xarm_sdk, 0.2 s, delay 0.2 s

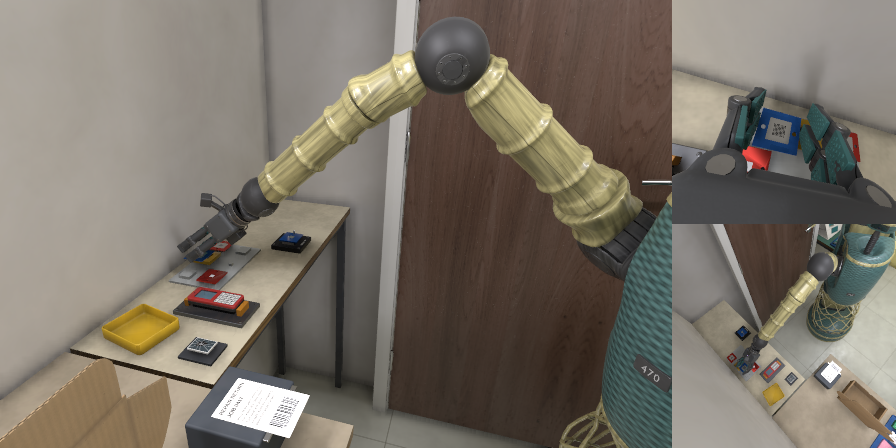R 910 -608 80, 66 -41 -63, -52 -86 1, 55. Base. Camera 825 397 548, -23 -89 -39, -97 25 1
arm.set_servo_cartesian([909.8, -608.0, 79.8, 178.9, -51.2, -30.3])
arm.set_gripper_position(418)
base.move(0.0, 0.0, 0.0)

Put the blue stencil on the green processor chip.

arm.set_servo_cartesian([820.7, -647.7, 82.8, 178.8, -51.1, -30.3])
arm.set_gripper_position(377)
